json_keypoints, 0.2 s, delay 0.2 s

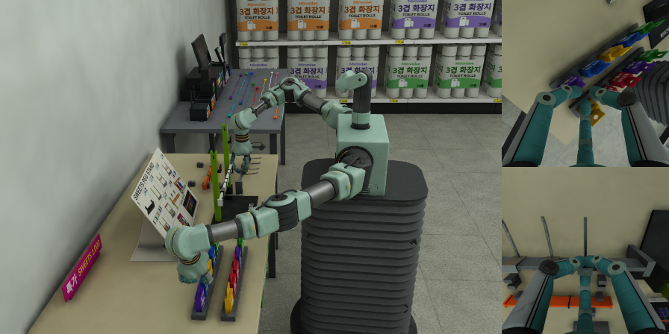R 513 -280 71, 0 0 -100, 44 90 0, 8, tips 0 -8 145, 5 2 146, -19 11 146. L 496 558 132, 3 -49 -87, 5 -87 49, 15, tips 0 16 146, 13 -7 146, -13 -8 146. Base. Camera 128 1670 1052, 16 -89 -44, -99 -16 -3
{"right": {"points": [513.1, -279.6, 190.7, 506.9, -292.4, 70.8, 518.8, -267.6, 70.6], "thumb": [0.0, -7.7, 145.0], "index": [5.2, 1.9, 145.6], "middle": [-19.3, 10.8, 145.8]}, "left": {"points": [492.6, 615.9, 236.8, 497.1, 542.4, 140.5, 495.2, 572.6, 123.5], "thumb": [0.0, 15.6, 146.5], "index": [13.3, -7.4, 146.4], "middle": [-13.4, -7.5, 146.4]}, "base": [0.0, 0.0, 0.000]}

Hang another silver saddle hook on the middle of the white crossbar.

{"right": {"points": [504.1, -263.8, 232.5, 497.7, -277.0, 112.5, 510.1, -251.4, 112.4], "thumb": [0.0, 10.3, 134.1], "index": [-17.8, -10.1, 126.6], "middle": [5.0, -2.7, 131.4]}, "left": {"points": [492.6, 616.2, 237.0, 497.1, 542.4, 140.8, 495.2, 573.1, 123.6], "thumb": [0.0, 15.7, 146.5], "index": [13.5, -7.7, 146.6], "middle": [-13.6, -7.8, 146.5]}, "base": [0.0, -0.1, 0.000]}
